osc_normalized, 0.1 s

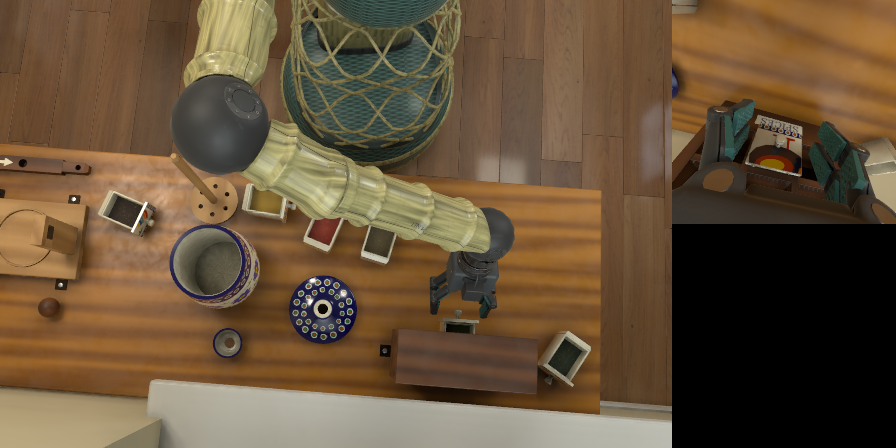R 754 82 90, 43 -6 -90, 14 99 0, 81. Base. Camera 793 -162 1291, -17 2 -99, 7 100 0

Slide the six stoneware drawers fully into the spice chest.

[-0.007, 0.001, -0.002, 0.000, 0.000, 0.000, 0.24, 0.000, 0.000, 0.000]
